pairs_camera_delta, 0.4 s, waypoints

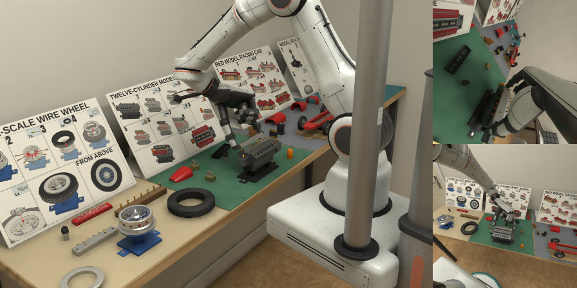R 98 -24 1425, 43 90 3, 64 -33 69, 81, tips 21 -2 177, 22 137 178, 9 64 89, -14 60 80, -31 59 73. Base. Camera 641, -5 -92 -38

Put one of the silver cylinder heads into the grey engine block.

position x=+1 y=+3 z=-1 rotation rx=+0.0 ry=+0.0 rz=+0.0 grip=-15 thumb thumb_x=+1 thumb_y=+26 thumb_z=+1 index index_x=+1 index_y=-26 index_z=+2 middle middle_x=+0 middle_y=+0 middle_z=+0 ring ring_x=+0 ring_y=+0 ring_z=+0 little little_x=+0 little_y=+0 little_z=-1 | base forward=+0 left=+0 turn_left=+0.0
